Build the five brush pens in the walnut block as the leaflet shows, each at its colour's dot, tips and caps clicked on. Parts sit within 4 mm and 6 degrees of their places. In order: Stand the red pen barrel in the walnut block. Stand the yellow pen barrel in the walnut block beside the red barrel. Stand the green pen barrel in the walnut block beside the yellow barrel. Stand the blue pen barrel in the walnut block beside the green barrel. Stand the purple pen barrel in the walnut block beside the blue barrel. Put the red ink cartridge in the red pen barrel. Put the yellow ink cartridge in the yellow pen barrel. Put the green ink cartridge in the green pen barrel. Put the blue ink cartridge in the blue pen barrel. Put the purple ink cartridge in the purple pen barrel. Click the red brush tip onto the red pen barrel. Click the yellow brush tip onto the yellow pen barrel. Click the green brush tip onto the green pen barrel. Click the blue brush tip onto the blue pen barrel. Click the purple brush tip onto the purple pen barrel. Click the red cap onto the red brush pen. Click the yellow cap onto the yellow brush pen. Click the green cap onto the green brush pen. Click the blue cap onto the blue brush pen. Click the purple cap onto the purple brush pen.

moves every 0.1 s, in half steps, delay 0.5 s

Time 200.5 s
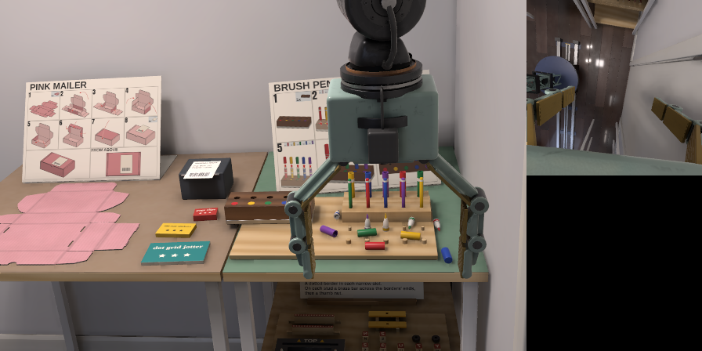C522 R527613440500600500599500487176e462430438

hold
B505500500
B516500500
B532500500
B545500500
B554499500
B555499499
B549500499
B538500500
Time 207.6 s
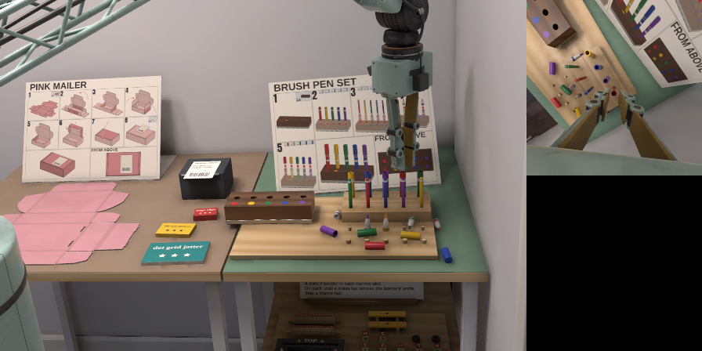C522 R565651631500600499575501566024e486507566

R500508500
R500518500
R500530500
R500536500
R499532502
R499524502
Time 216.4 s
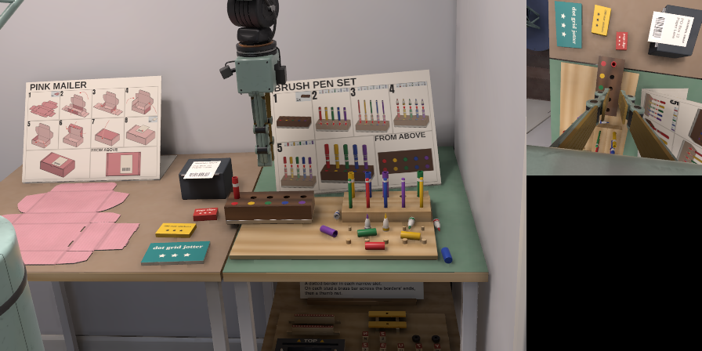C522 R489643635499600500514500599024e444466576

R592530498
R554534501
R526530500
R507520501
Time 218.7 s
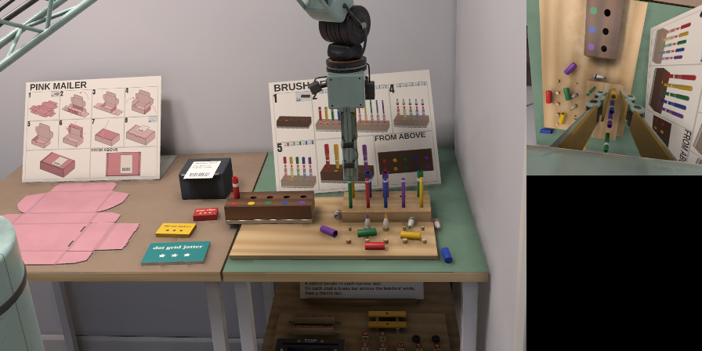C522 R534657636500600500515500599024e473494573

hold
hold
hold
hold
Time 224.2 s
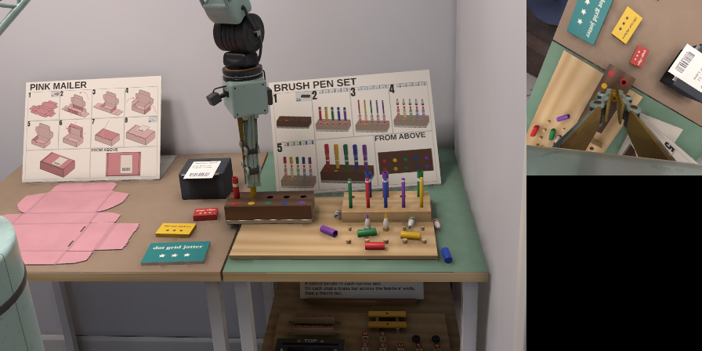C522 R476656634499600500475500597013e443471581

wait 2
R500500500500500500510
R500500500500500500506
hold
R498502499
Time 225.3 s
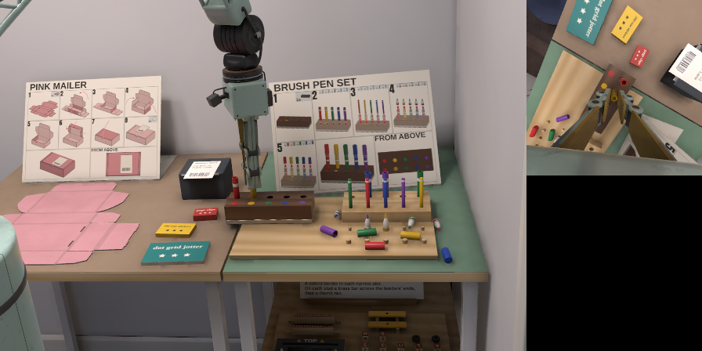C522 R476657634499600500475500597019e443472582

R503474500500500500505
R510452500
R524442499
R552446499
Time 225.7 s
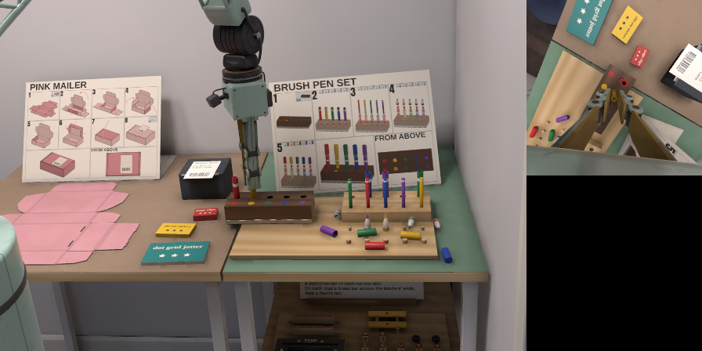C522 R476657634499600500475500597019e443472582

R583462496500502500500
R610484495
R624496494500502500500
R629502495500502500500
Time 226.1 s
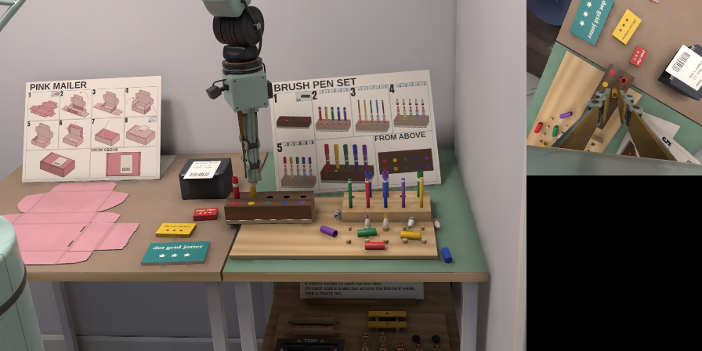C522 R477650634500600500475500597024e442469580

R632504495
R630502493500502497500
R632502495501504496500
R630502493
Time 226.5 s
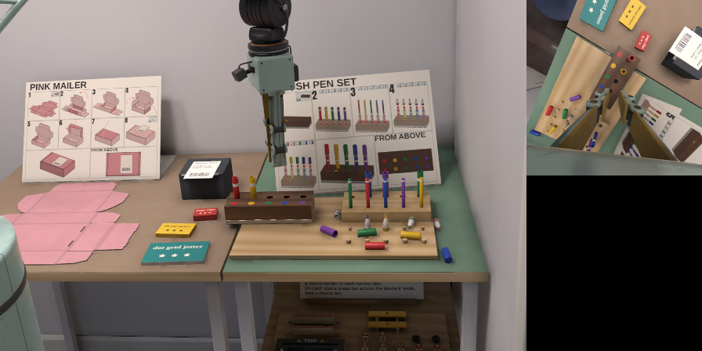C522 R498643633499600500476500597024e452469573

R632502495
R632502495502502494500
R630504496
R627504494
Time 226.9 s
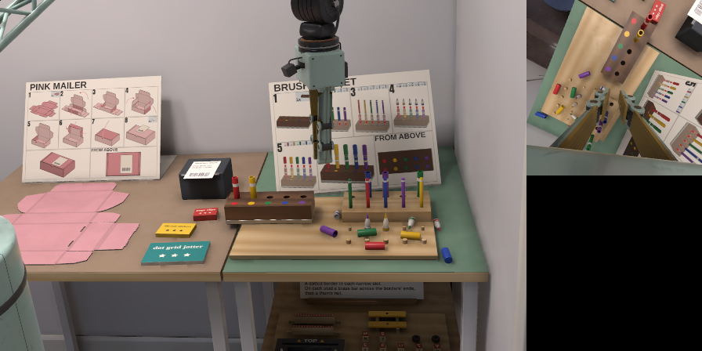C522 R522643632498600499477500597024e463477570

R622510494501502496500
R599522496
R572532497502502494500
R540534499
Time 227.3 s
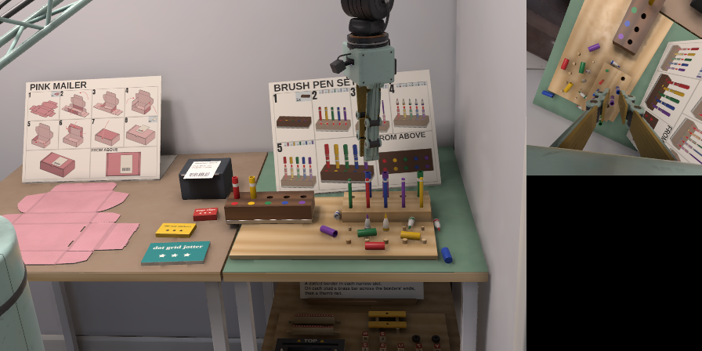C522 R551643631498600499479500598024e479494566

R518528500
R506518499
R502510501
hold
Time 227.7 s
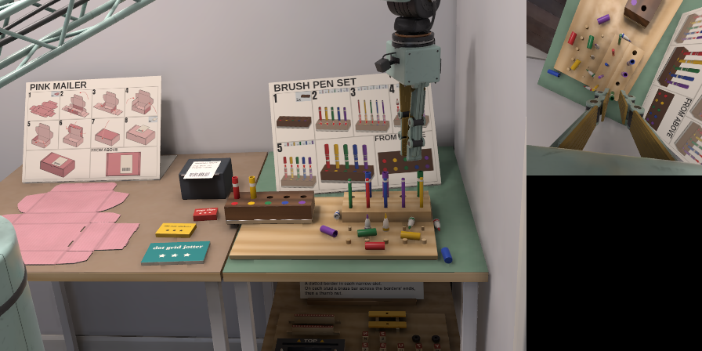C522 R571645629497600499480500598024e488508564

R499502502
hold
hold
hold
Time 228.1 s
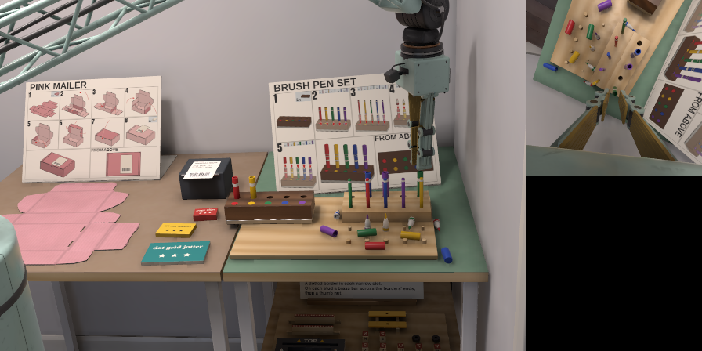C522 R574650629500600500480500598024e491515563

hold
hold
R500508500
R500516500
R499528502
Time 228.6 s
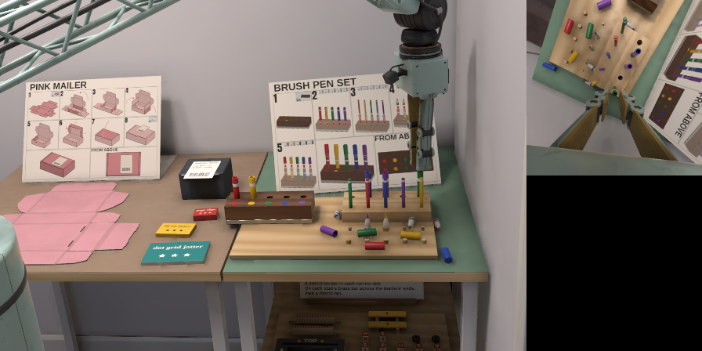C522 R574651629500600500480500598024e491514564

R499534502
R499534502
R500528500
R500516500
R500506500
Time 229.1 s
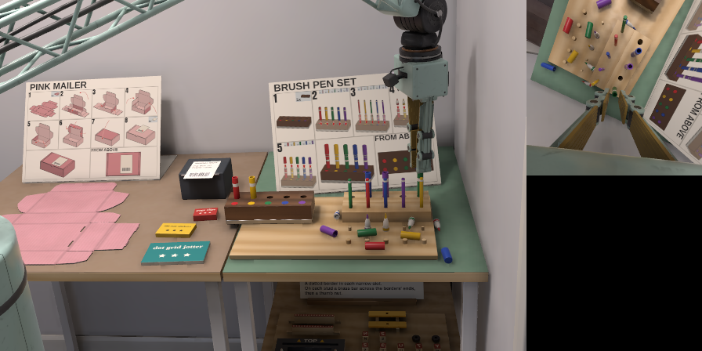C522 R574654629500600500480500598024e491516564

R500502500
R500500500500500500476
hold
R500500500
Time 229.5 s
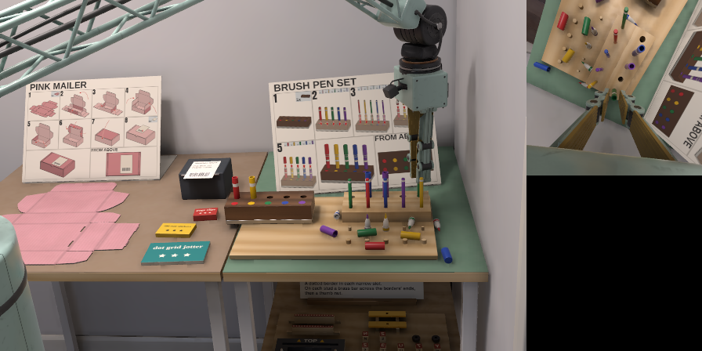C522 R574659630500600500480500598024e492520565

hold
hold
hold
hold
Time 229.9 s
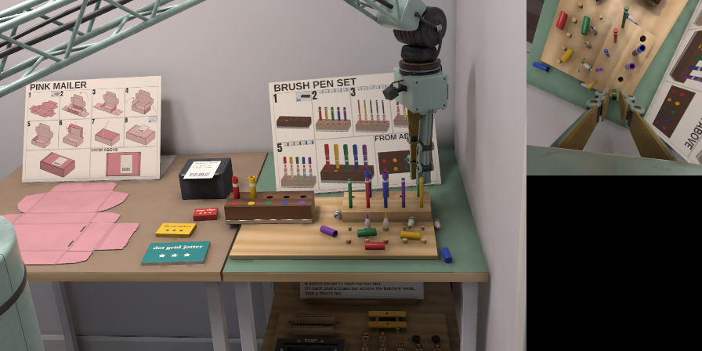C522 R574660630500600500480500598014e492520565

hold
R500490500
R500478500
R500456500
R500440500
R496420499499498502500
R487408500499496502500
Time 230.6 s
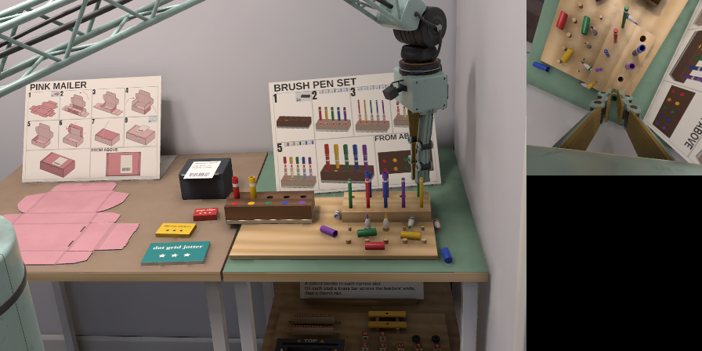C522 R574660630500600500480500598012e492520565

R467406502499494502500
R448418503499492502500
R419446503497490503500
R395472504497490503500
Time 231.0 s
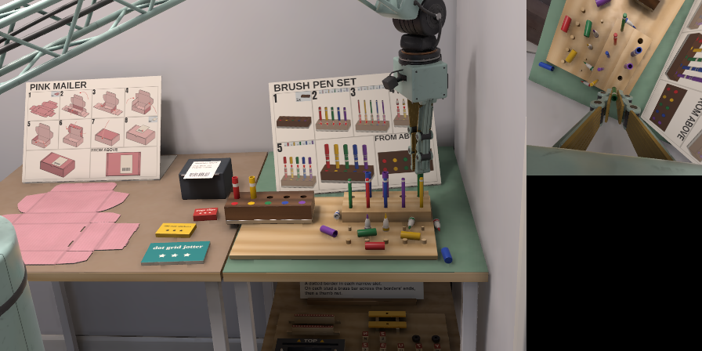C522 R574650630501600500480500598012e490511563

R378492506497490503500
R368496505497488503500
R367498504497488503500
R367500504496488505500
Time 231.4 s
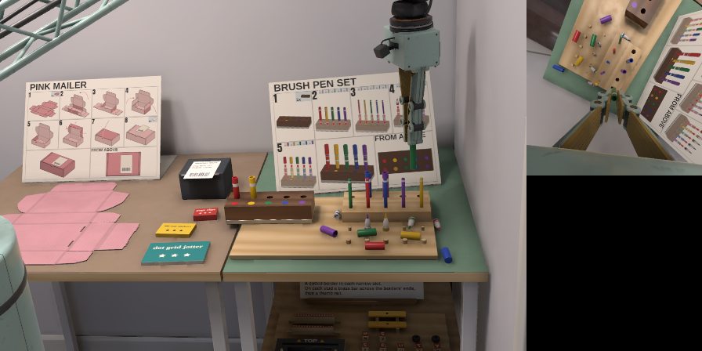C522 R568634630501600501476499597012e485498562

R367500504498490506500
R366500506498490506500
R366498506499488504500
R368502505497488503500
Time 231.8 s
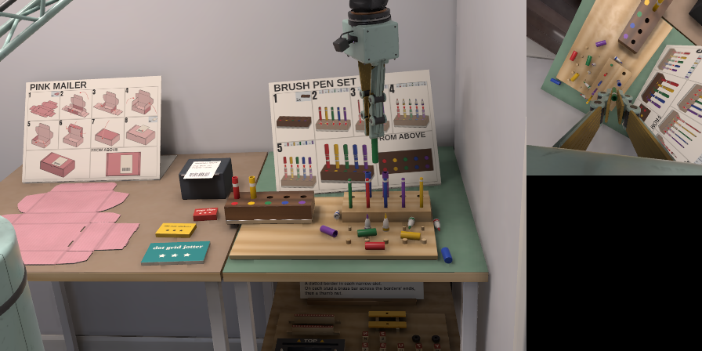C522 R545630631502600501469500595012e472479563

R381518503496490505500
R395536501498490506500
R423558502498490506500
R450570500499492504500
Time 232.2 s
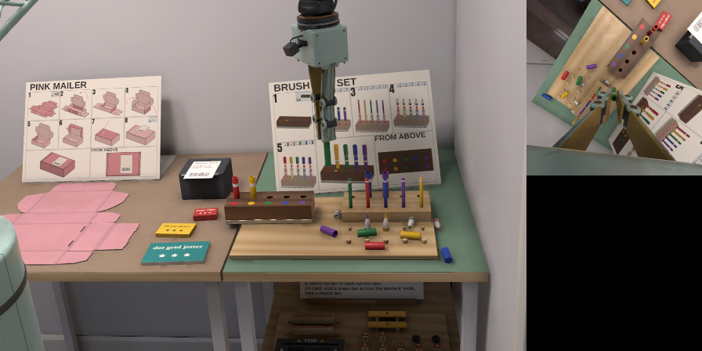C522 R517630631501600501462500592012e457466566

R477562502
R492540501502498501500
R497516500
R498508499
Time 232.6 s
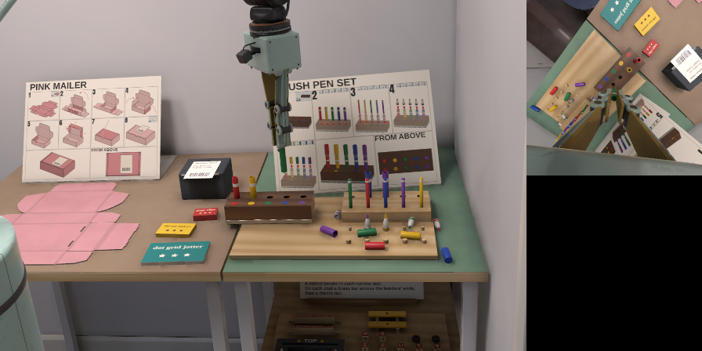C522 R493633632501600500455501589012e445460570

hold
R500502500
hold
hold
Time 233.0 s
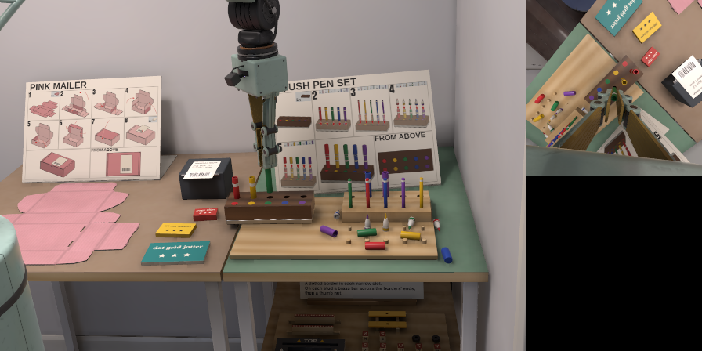C522 R486645632500600499451501587012e445466575

hold
hold
hold
R502502501
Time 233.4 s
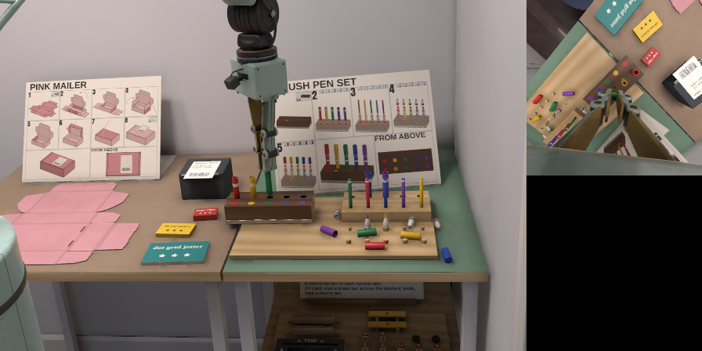C522 R486646632500600500451500587012e445466575

R503506500
R503508500
R500510500
R500512500
R500514500
R500512500
R500510500
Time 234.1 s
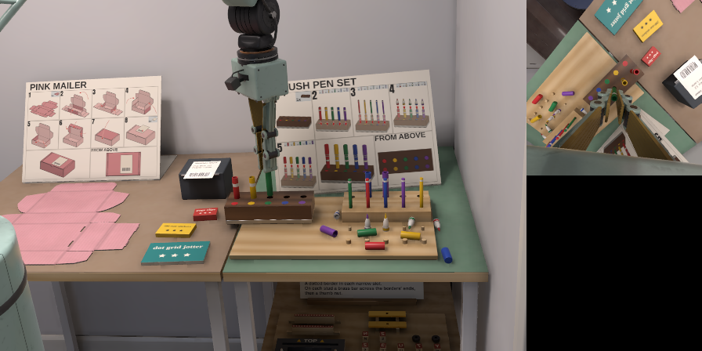C522 R486647632500600500451500587012e445467576

R500510500
R500512500
R500512500
R500512500
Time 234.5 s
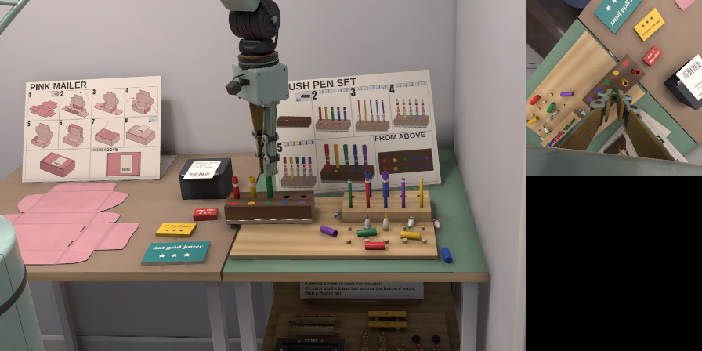C522 R486650632500600500451500587012e446469577

R500512500
R500514500
R500514500
R500512500
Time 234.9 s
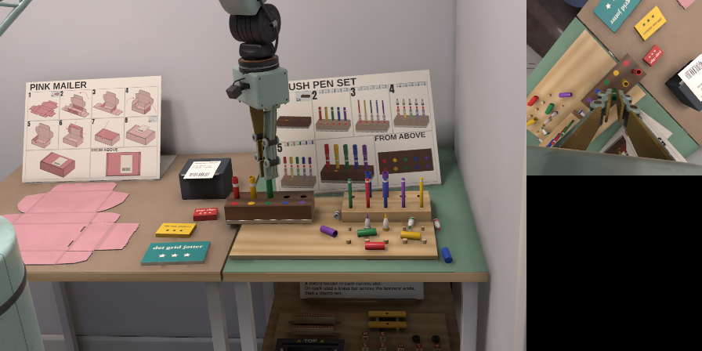C522 R486652632500600500451500587012e447470578

R500510500
R500510500
R500508500
hold
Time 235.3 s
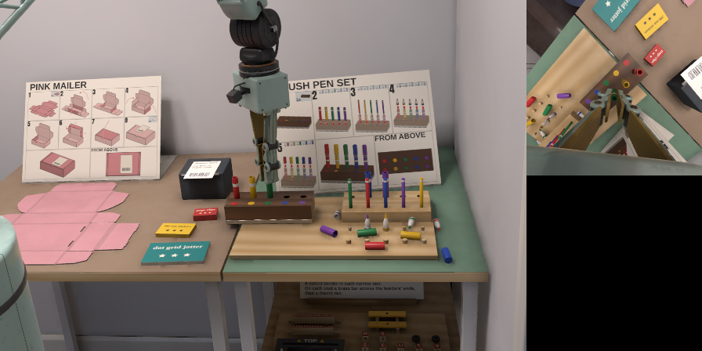C522 R486655632500600500451500587012e448472579

hold
R500500500
hold
hold
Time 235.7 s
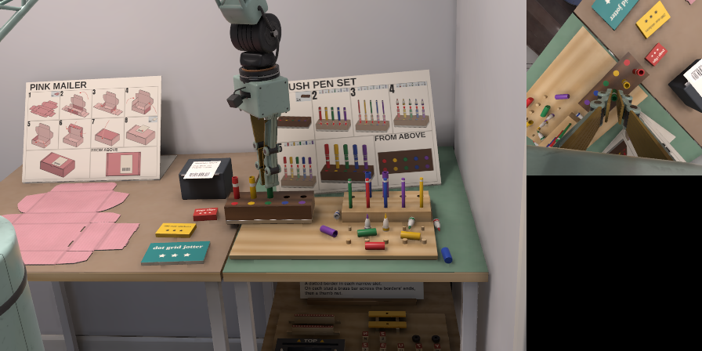C522 R486657632500600500451500587012e448474579

hold
R500500500500500500510
R500500500500500500507
hold
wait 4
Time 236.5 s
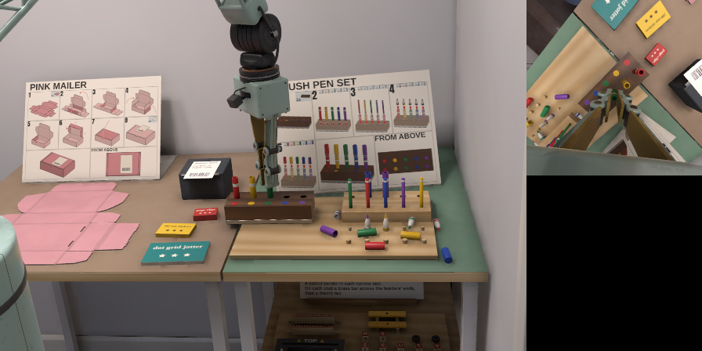C522 R486657632500600500451500587013e448474579

hold
R500490500
R501476498500500500504
R508454499500504500500
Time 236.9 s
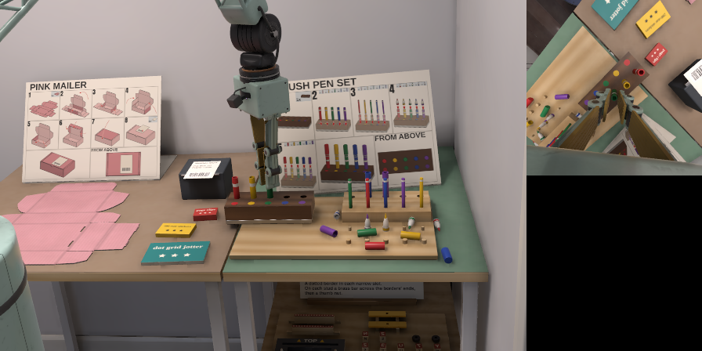C522 R486657632500600500451500587019e448474579

R523442501500508500500
R551446504499514502500
R580462504499520502500
R608484504499524502500
R622496503500528500500
R630502503501528498500
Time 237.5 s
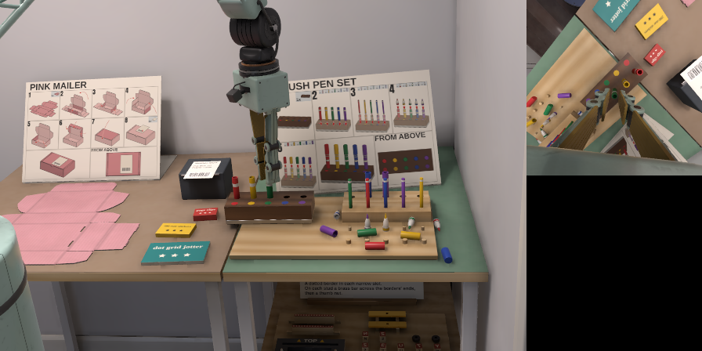C522 R487650632500600500453500588023e447468576

R628504505501528498500
R628504505503528497500
R624508504501526496500
R602520502501524496500
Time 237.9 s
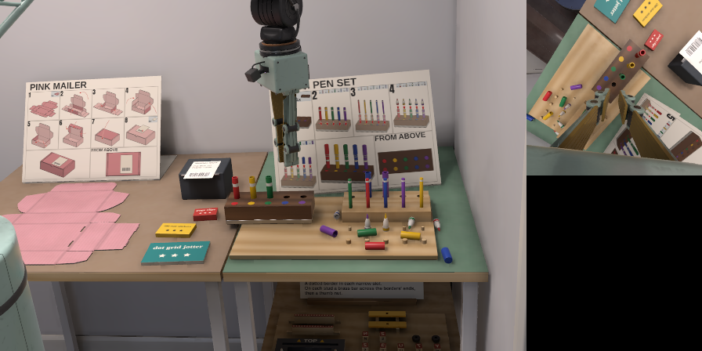C522 R504643633499600499466500594023e457472572

R578532503501520496500
R546536501502512494500
R521528499502506494500
R506516499
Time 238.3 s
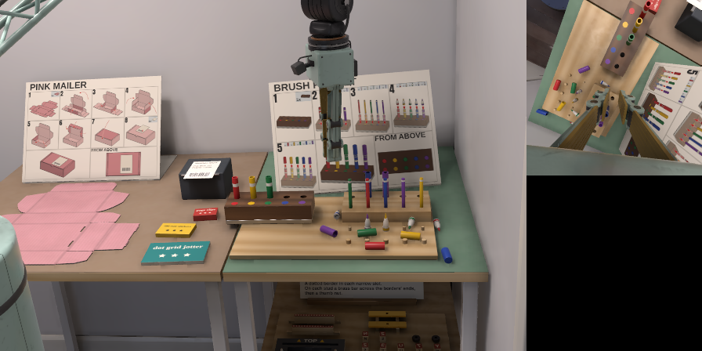C522 R531643634498600499485500599023e470485569

R502510501
hold
R499502502
hold
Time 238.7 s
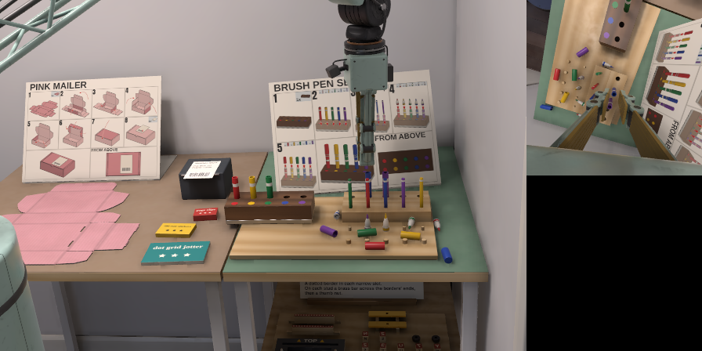C522 R544649634498600499497501600023e477495569

hold
hold
hold
hold
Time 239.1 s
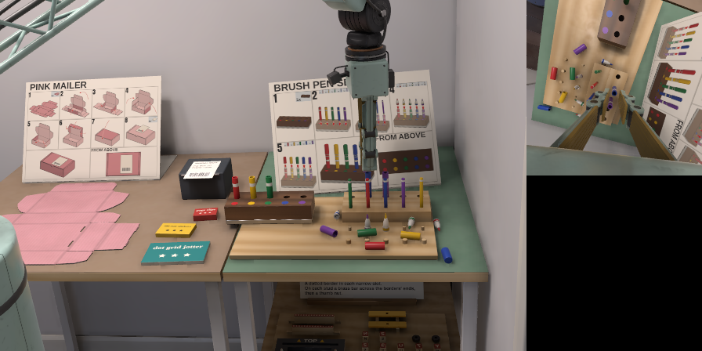C522 R545650634500600500498500600023e476495569

R498508499
R498516499
R498528499
R497534500
R497534500
R500526500
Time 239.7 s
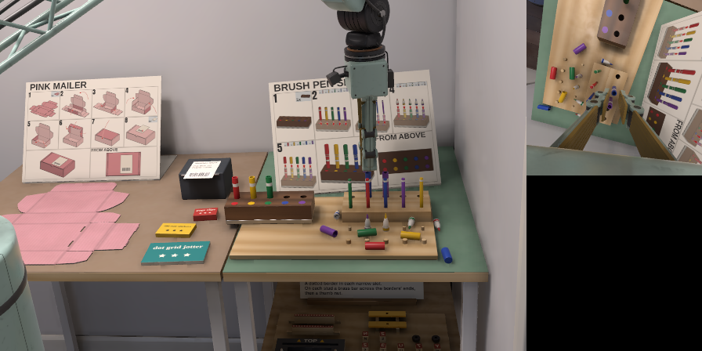C522 R545651634500600500498500600023e476495569

R501516498
R500508500
hold
hold
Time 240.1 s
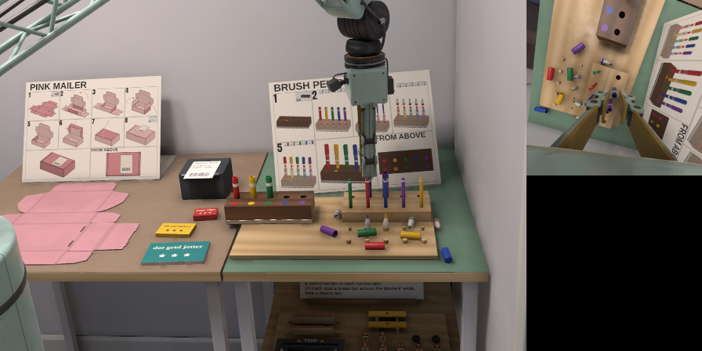C522 R544656634500600500498500600023e477498570

R500500500500500500477
hold
hold
hold
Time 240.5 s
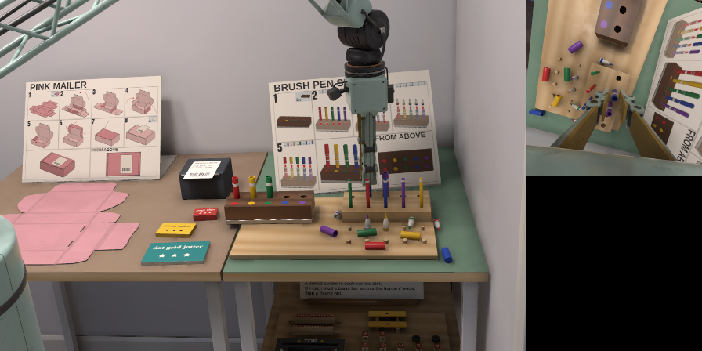C522 R544660634500600500498500600023e478500571

hold
hold
hold
hold
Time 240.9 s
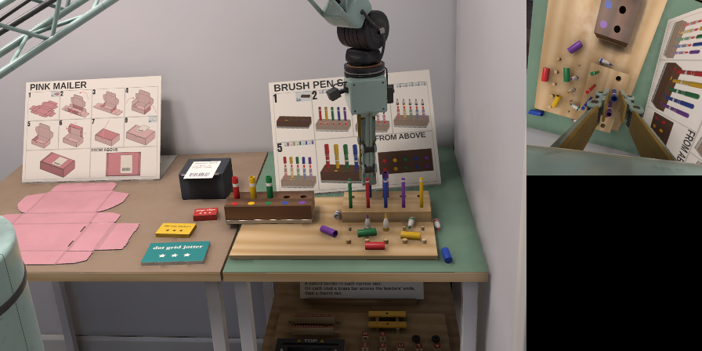C522 R544660634500600500498500600013e478500571

R500490500
R500478500
R500460500
R498448499
R486446499499496502500
R466450498499492502500
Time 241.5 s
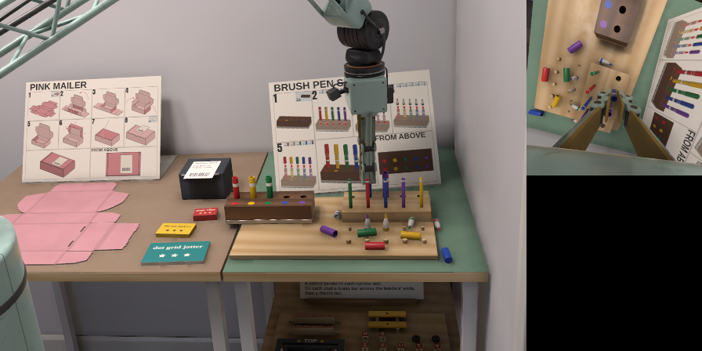C522 R544660634500600500498500600013e478500571

R433466496499486502500
R406478495499480502500
R386488494499476502500
R379492493497476503500
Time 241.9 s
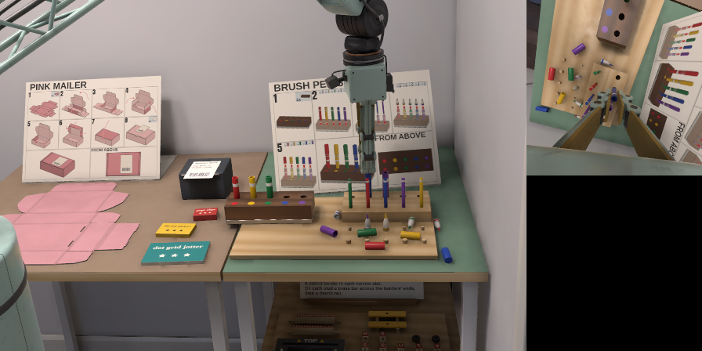C522 R543650634500600501497499600013e475493569

R377492492497476503500
R381494493496474505500
R397500493496478505500
R420506493496482505500
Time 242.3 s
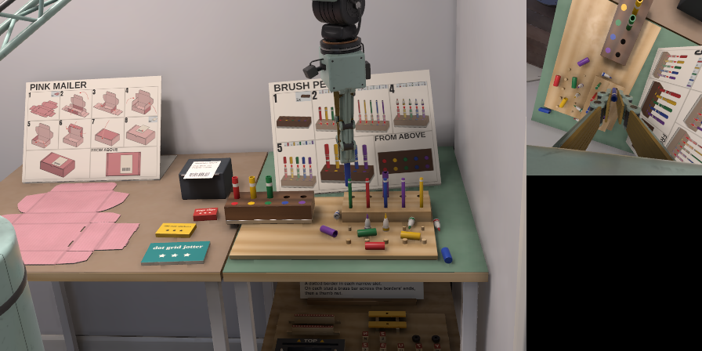C522 R526645633501600501484499599013e466479569

R451510496
R477512499499496504500
R494512501
R500508500
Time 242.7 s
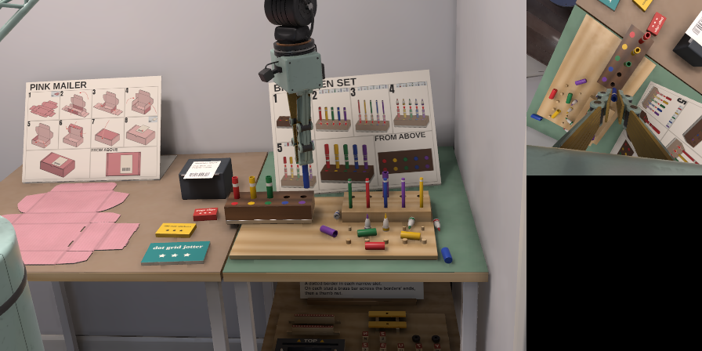C522 R502644631502600501467500594013e453469572

R500502500
R500502500
hold
hold
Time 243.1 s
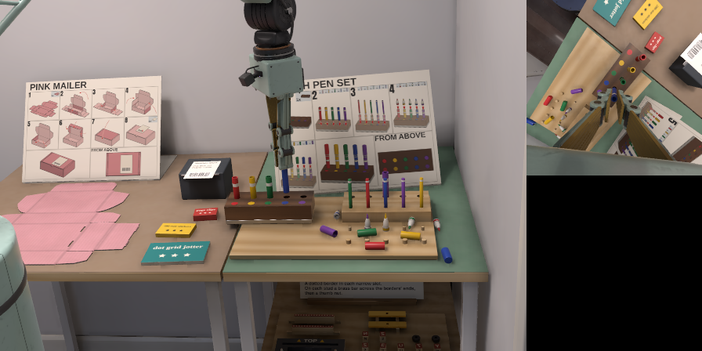C522 R495646631500600499463501593013e451468573

hold
hold
hold
R502502501
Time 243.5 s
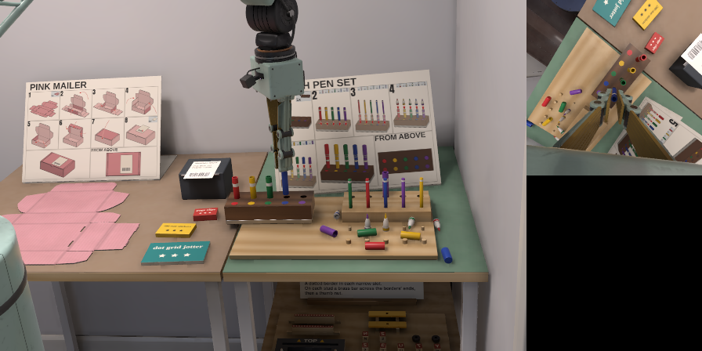C522 R495646631499600500463500593013e451469573

R503504500
R503508500
R502510501
R502512501
R500512500
R500512500
R500512500
R500514500
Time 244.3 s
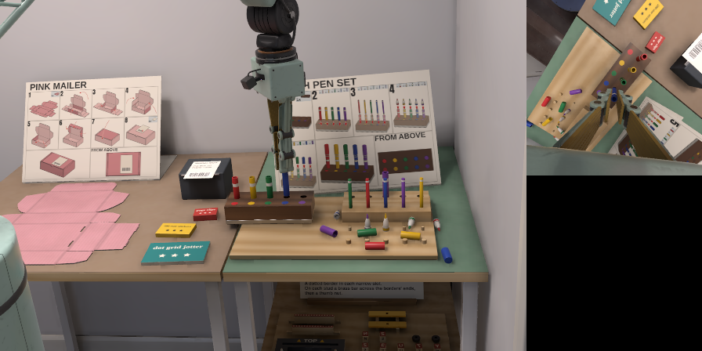C522 R496647631499600500463500593013e452470574

R500512500
R500512500
R500512500
R500512500
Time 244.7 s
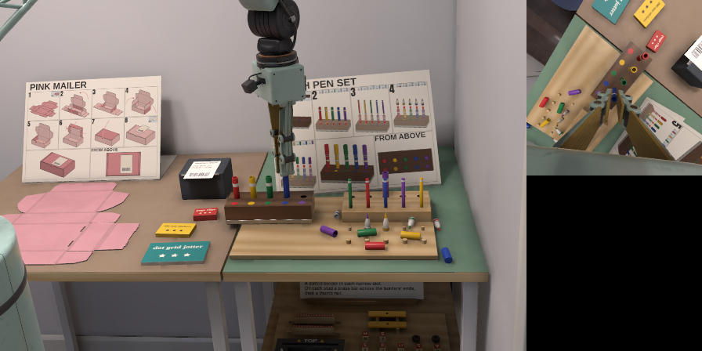C522 R496650631499600500463500593013e452472575

R500512500
R500512500
R500512500
R500512500
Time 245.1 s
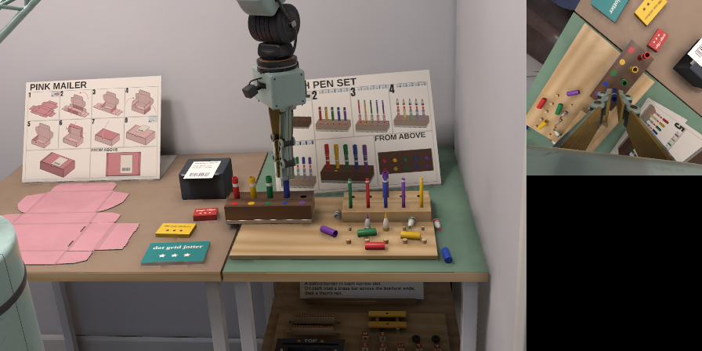C522 R496652631499600500463500593013e453474576

R500512500
hold
hold
R500502500500500500510
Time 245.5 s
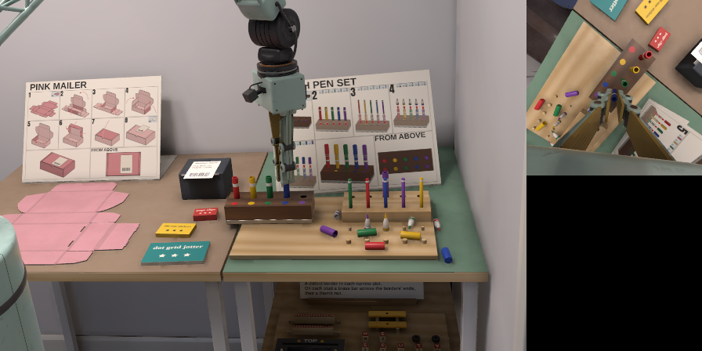C522 R496655631499600500463500593013e454475576

R500500500500500500507
hold
hold
hold
